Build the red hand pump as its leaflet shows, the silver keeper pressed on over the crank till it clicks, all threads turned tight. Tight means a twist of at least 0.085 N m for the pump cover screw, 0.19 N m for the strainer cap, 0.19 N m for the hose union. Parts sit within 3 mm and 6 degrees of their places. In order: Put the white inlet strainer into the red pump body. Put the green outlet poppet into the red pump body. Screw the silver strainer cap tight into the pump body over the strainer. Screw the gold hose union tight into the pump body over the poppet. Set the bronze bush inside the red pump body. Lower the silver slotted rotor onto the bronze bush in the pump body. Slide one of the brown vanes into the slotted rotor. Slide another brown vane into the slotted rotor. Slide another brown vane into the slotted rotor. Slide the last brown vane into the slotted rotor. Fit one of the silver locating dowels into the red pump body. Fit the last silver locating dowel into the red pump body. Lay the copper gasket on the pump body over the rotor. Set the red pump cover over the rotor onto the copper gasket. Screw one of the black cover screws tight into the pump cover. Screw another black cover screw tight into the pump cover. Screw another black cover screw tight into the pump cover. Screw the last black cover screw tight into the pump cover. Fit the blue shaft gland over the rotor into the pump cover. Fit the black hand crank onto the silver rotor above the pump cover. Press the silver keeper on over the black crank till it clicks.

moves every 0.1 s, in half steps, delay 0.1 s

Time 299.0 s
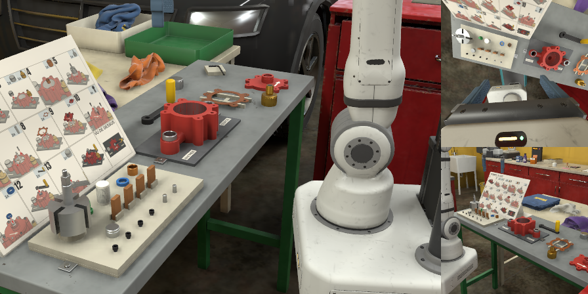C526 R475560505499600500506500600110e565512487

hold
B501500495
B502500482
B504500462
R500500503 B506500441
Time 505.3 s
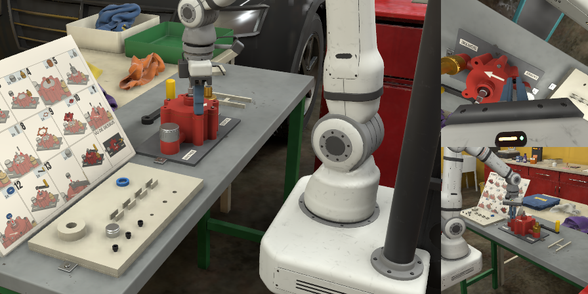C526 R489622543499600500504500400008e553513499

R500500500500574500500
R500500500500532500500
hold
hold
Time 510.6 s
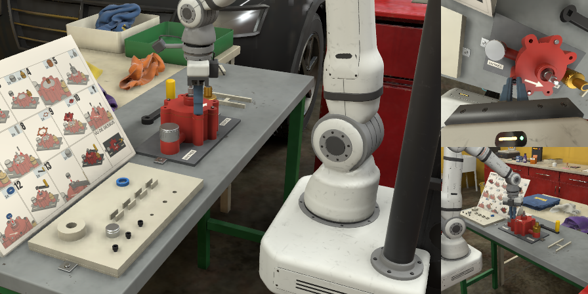C526 R489622543499600501507500600009e553513498

R500500500500620500500
R500500500500620500500
R500500500500620500500
R500500500499620502500
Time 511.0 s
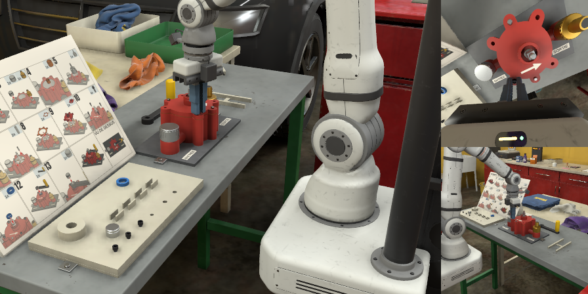C526 R489622543499600501579500562008e553513499

R500500500499620502500
R500500500499616502500
R500500500500472500500
hold
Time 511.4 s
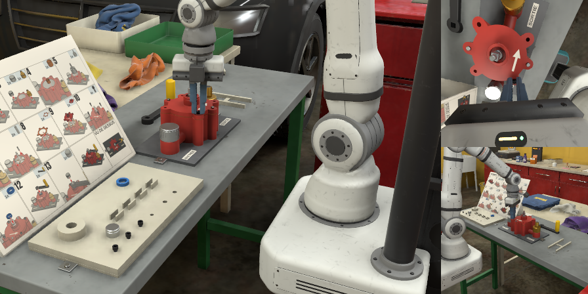C526 R489622543499600500599501485008e553513498

hold
hold
hold
R500500500501546498500
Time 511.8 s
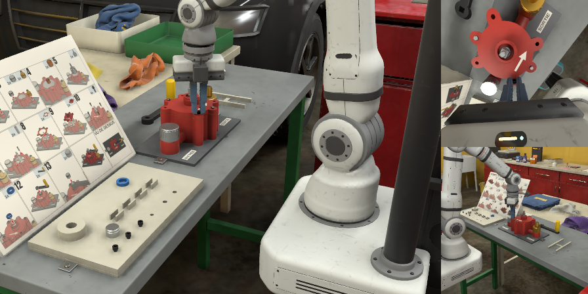C526 R489622543499600500599501516008e553513498

R500500500501592498500
R500500500503618499500
R502500501503620499500
R502500501503622499500
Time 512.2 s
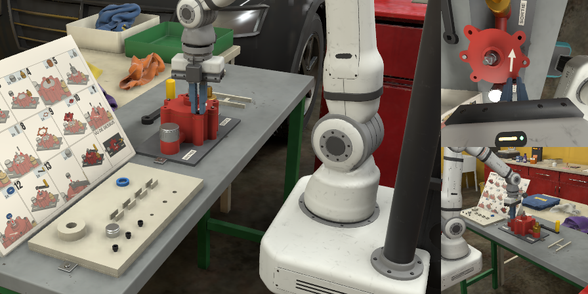C526 R489622543500600501594500467009e553513499

R500500500503614499500
R500500500501574498500
R500500500500530500500
hold
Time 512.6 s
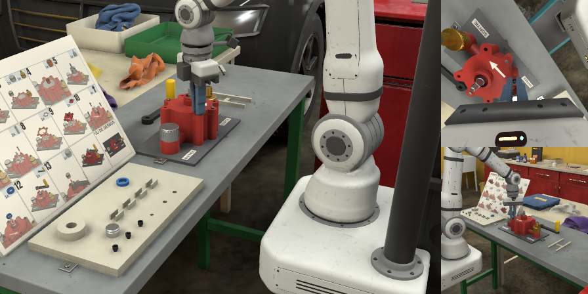C526 R489622543502600502549501413008e552513499

hold
R500500500500500500510
R500500500500500500507
hold
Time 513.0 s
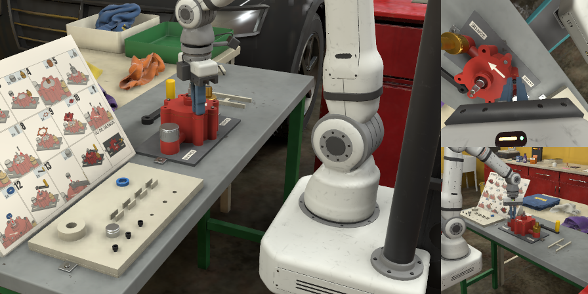C526 R489622543501600501547501412008e553513499

hold
hold
hold
R499474494502496501507
R494450482502488504500
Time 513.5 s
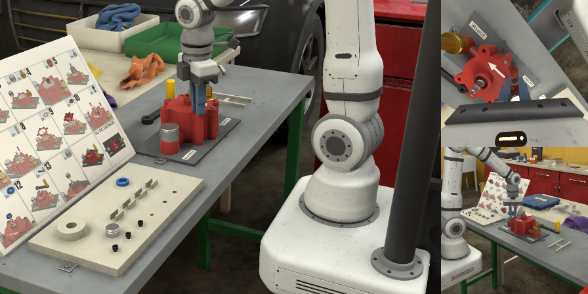C526 R489622543501600501547501412015e552513499

R487444449502474504500
R479460416501464503500
R471482388500454500500
R467498371498450499500
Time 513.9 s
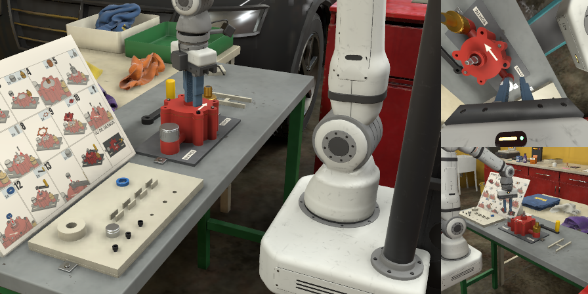C526 R486613531499600503563503422022e560512493

R466514366498448499500
R466522366497448501500
R466528366497448501500
R467530364497448501500
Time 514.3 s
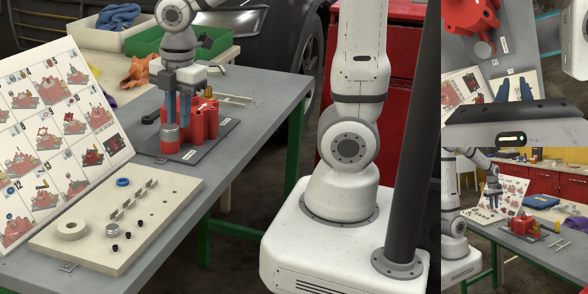C526 R479615504498600503586503450022e561512492

R466534366498448499500
R467536367498446499500
R468538367497446501500
R467540371497448501500
